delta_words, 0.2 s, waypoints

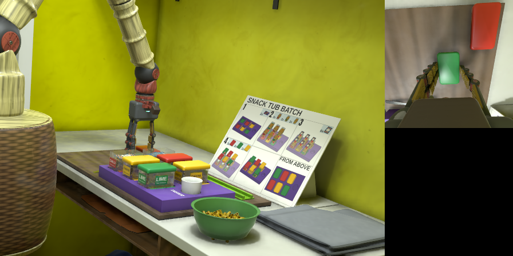R -132 497 2134, 0 100 1, 83 0 56, 59. Base. Camera 1314, 2 18 98, 100 -9 0

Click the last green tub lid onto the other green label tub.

R right 1 up 17 tipaway 0 close 13 B500500500
